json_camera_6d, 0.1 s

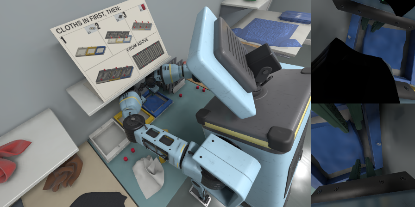R -29 -78 1089, 2 46 89, -72 -61 34, 16. L -93 -21 1050, 27 23 94, 72 60 -35, 16. Base. Camera 821, -9 -64 -76
{"right": {"position": [-0.029, -0.078, 1.089], "rotation": [-0.695, 0.645, -0.319, -0.719, -0.608, 0.338], "gripper": 0.016}, "left": {"position": [-0.093, -0.021, 1.050], "rotation": [0.640, -0.769, 0.005, 0.721, 0.598, -0.350], "gripper": 0.016}, "base": [0.000, 0.000, 0.000]}

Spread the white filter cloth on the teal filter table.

{"right": {"position": [-0.032, -0.085, 1.088], "rotation": [-0.696, 0.643, -0.320, -0.718, -0.613, 0.331], "gripper": 0.016}, "left": {"position": [-0.097, -0.028, 1.047], "rotation": [0.646, -0.763, 0.005, 0.720, 0.607, -0.336], "gripper": 0.016}, "base": [0.000, 0.000, 0.000]}
